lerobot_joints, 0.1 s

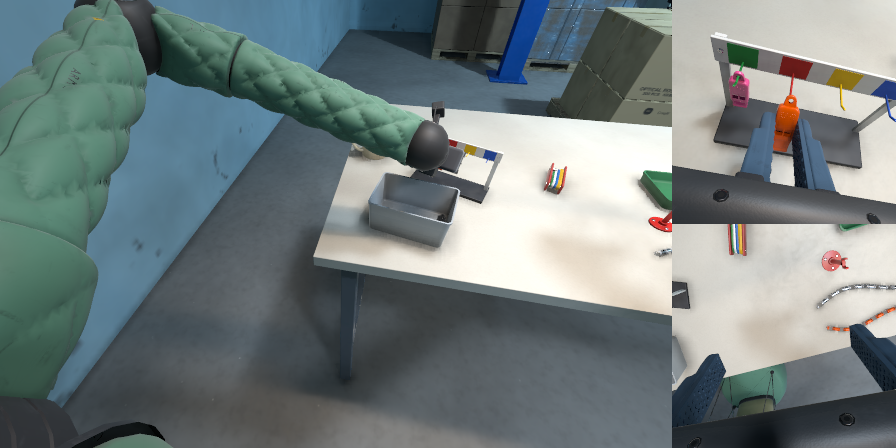R joints 126 55 -111 89 -70 100 -148, 798 -435 358, 0 0 -100, 0 -100 0, 110. L joints 104 28 -113 114 33 -58 -87, 822 -55 92, 78 -26 -57, -32 -95 0, 17. Torso joints 534. Camera 143 18 497, 69 19 -70, 27 -96 -1
{"right_j1.pos": 126.4, "right_j2.pos": 54.7, "right_j3.pos": -110.7, "right_j4.pos": 89.0, "right_j5.pos": -70.1, "right_j6.pos": 99.8, "right_j7.pos": -147.6, "right_grip.pos": 100, "left_j1.pos": 103.9, "left_j2.pos": 27.7, "left_j3.pos": -113.5, "left_j4.pos": 113.8, "left_j5.pos": 33.3, "left_j6.pos": -57.6, "left_j7.pos": -86.5, "left_grip.pos": 15, "t1.pos": 533.9}

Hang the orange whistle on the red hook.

{"right_j1.pos": 126.4, "right_j2.pos": 54.7, "right_j3.pos": -110.6, "right_j4.pos": 89.1, "right_j5.pos": -70.1, "right_j6.pos": 99.8, "right_j7.pos": -147.6, "right_grip.pos": 100, "left_j1.pos": 103.6, "left_j2.pos": 27.5, "left_j3.pos": -113.5, "left_j4.pos": 113.1, "left_j5.pos": 33.1, "left_j6.pos": -57.2, "left_j7.pos": -86.6, "left_grip.pos": 0, "t1.pos": 534.0}
